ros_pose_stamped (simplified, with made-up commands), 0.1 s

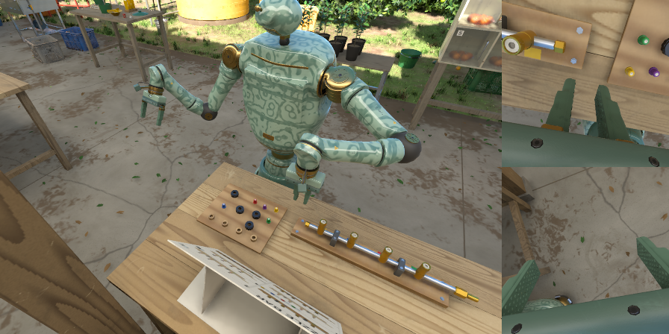R 409 -501 142, 48 0 -88, 0 -100 0, 110. L 413 308 136, 0 0 -100, 11 -99 0, 24. Base. Camera 967 521 791, -59 -45 -67, -60 80 0
right_pose: {position: {x: 0.4092, y: -0.5014, z: 0.1425}, orientation: {x: -0.969, y: 0.001, z: -0.248, w: 0.001}}
right_gripper: {position: 0.1100}
left_pose: {position: {x: 0.4126, y: 0.3077, z: 0.1362}, orientation: {x: -0.998, y: -0.057, z: -0.001, w: 0.001}}
left_gripper: {position: 0.0241}
base: {forward: 0.0000, left: 0.0000, turn_left: 0.000}

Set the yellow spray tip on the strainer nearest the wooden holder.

right_pose: {position: {x: 0.4091, y: -0.5014, z: 0.1427}, orientation: {x: -0.969, y: 0.001, z: -0.248, w: 0.002}}
left_pose: {position: {x: 0.4150, y: 0.2645, z: 0.1064}, orientation: {x: -0.998, y: -0.057, z: 0.000, w: -0.001}}
base: {forward: 0.0000, left: -0.0001, turn_left: 0.000}
